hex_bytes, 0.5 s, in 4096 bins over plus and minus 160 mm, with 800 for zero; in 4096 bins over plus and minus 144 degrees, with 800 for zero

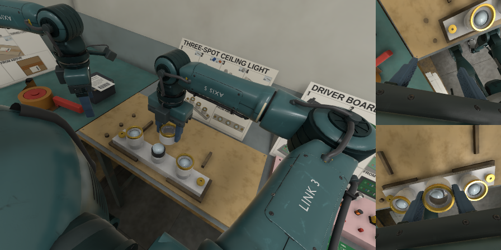R -8 379 349, 1 100 1, 86 0 -50, 53. L -245 341 403, 0 100 0, 39 0 -92, 80. Base. Camera 512, 9 70 71, 99 -13 0

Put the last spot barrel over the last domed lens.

6B678B8A28008008009C0800800800800800800463800800800
